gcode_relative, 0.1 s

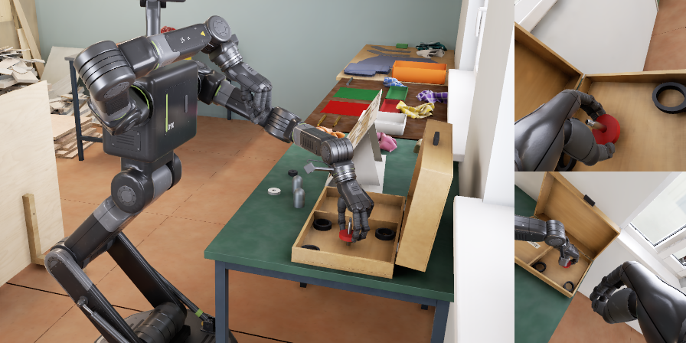R 386 -166 1171, 0 0 -100, 100 9 0, 0, tips 16 42 124, 24 50 125, 6 49 125, -10 41 60, -22 40 55. L 620 -52 850, 0 0 -100, -75 66 0, 45, tips 16 -17 124, 24 -77 126, 7 -76 125, -10 -43 56, -22 -42 50. Base. Camera 865 -1447 1556, -32 88 -36, 94 35 2

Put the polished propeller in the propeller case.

T2 G91 G1 X0.0 Y0.0 Z-2.7 A0.0 B0.0 C0.0 S30.2
